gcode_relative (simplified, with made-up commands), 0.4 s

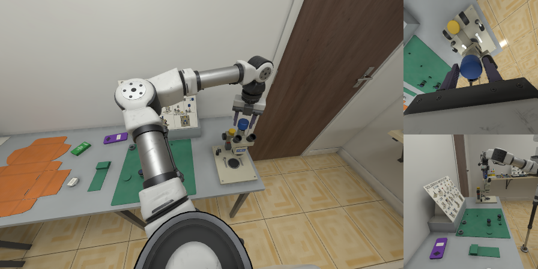R 659 -243 296, -1 0 -100, -41 -91 0, 55. Base. Camera 250 -11 677, 69 -9 -72, -13 -99 0

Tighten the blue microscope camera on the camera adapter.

G91 G1 X0.3 Y0.1 Z0.2 A0.3 B-0.1 C38.7 S54.7
